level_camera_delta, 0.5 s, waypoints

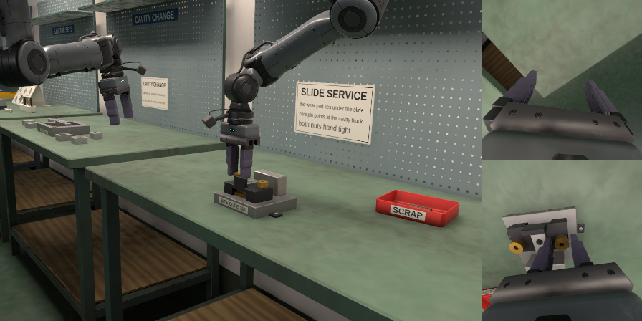R 2 257 1089, 0 100 0, -69 0 72, 36. L -360 157 1358, 15 98 8, -14 10 -99, 94. Base. Camera 336, 0 20 98, 100 -2 0

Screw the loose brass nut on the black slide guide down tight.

R500500500500430500500 L500500500 B501500500
